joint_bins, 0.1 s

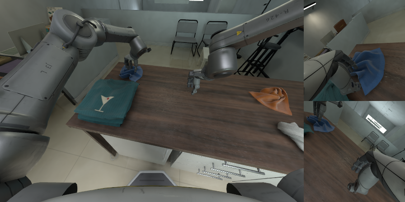R joints 131 64 -135 122 -112 42 -86, 552 -219 1003, 0 0 -100, 100 -5 0, 42, tips 14 22 134, 25 79 136, 7 80 136, -11 80 132. L joints 104 25 -122 44 -87 64 -93, 835 145 953, 5 4 -100, -72 -69 -6, 42, tips 14 -21 133, 26 -80 137, 6 -79 136, -11 -77 131. Torso joints 683. Base. Head 0 49. Camera 135 -1 1379, 66 0 -75, 0 -100 0

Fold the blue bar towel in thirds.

128 128 128 128 128 128 128 103 128 128 128 128 128 128 128 128 128 128 128 128 125 127 129 128 124 130 134 103 128 128 128 128 129 128 128 128 128 128 128 128 128 128 128 128 128 128
